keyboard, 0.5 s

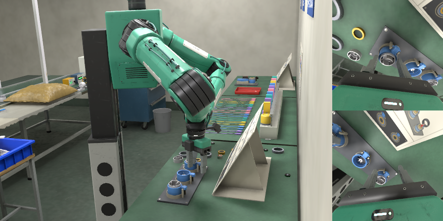R 88 569 1269, -1 100 1, 62 1 -78, 61. L 81 621 1477, -24 97 -3, 10 0 -100, 56. Base. Camera 684, -1 26 97, 100 5 0

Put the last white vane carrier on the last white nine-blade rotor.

R> a5 f1 w22 L> d8 r31 w17 q4 l1
